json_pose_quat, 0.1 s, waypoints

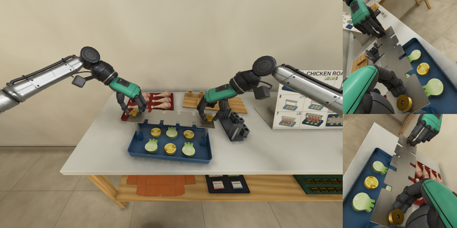R 485 -146 182, 0 0 -100, 28 96 0, 24, tips 14 27 125, 24 66 125, 6 66 125, -10 40 66, -22 40 59. L 518 153 183, 1 -1 -100, 7 100 0, 34, tips 15 -22 124, 24 -71 126, 6 -72 125, -10 -41 66, -21 -39 59. Base. Head 0 34. Camera 137 0 498, 76 0 -65, 0 -100 0
{"right": {"position": [0.485, -0.146, 0.182], "rotation": [0.001, -0.139, -0.990, -0.001], "gripper": 0.024, "thumb": [0.014, 0.027, 0.125], "index": [0.024, 0.066, 0.125], "middle": [0.006, 0.066, 0.125], "ring": [-0.010, 0.040, 0.066], "little": [-0.022, 0.040, 0.059]}, "left": {"position": [0.518, 0.153, 0.183], "rotation": [0.003, 0.035, 0.999, -0.003], "gripper": 0.034, "thumb": [0.015, -0.022, 0.124], "index": [0.024, -0.071, 0.126], "middle": [0.006, -0.072, 0.125], "ring": [-0.010, -0.041, 0.066], "little": [-0.021, -0.039, 0.059]}, "base": [0.000, 0.000, 0.000], "head": [0.002, 0.601]}

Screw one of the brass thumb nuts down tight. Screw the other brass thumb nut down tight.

{"right": {"position": [0.486, -0.146, 0.182], "gripper": 0.008, "thumb": [0.015, 0.035, 0.123], "index": [0.023, 0.063, 0.124], "middle": [0.006, 0.063, 0.124]}, "left": {"position": [0.517, 0.153, 0.184], "gripper": 0.035, "ring": [-0.010, -0.041, 0.065]}, "head": [-0.001, 0.601]}
